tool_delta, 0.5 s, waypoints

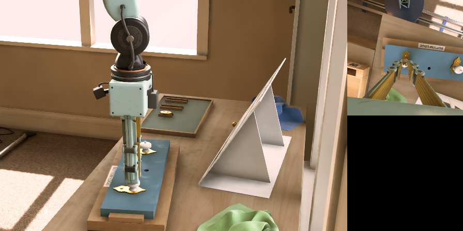R -94 601 1155, 0 100 0, 10 0 100, 22. Base. Camera 705, 0 37 93, 100 -1 0

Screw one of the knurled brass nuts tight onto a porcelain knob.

R500500500500500501478 B500500500
